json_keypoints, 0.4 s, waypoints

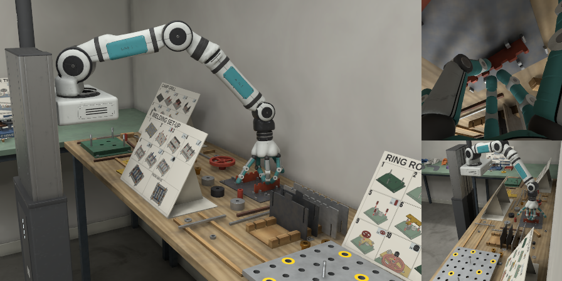R 647 -319 48, 1 -15 -99, 6 -99 15, 15, tips 0 -15 146, 107 -35 134, 9 13 147, -9 13 147, -106 -34 135. Base. Camera -372 -1609 654, 50 83 -27, 86 -51 1
{"arm": {"points": [646.4, -301.5, 166.9, 646.0, -301.6, 45.6, 648.1, -336.5, 50.7], "thumb": [0.0, -15.4, 146.3], "index": [106.6, -34.7, 134.3], "middle": [9.1, 12.8, 146.7], "ring": [-9.4, 12.7, 146.6], "little": [-106.0, -34.3, 134.8]}, "base": [0.0, 0.0, 0.000]}

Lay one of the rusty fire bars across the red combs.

{"arm": {"points": [646.4, -302.0, 172.1, 646.1, -301.9, 50.8, 648.1, -337.0, 56.0], "thumb": [0.0, -15.7, 146.3], "index": [112.3, -36.6, 129.8], "middle": [9.2, 13.2, 146.7], "ring": [-9.5, 13.2, 146.6], "little": [-112.0, -36.3, 129.8]}, "base": [0.0, -0.1, 0.000]}
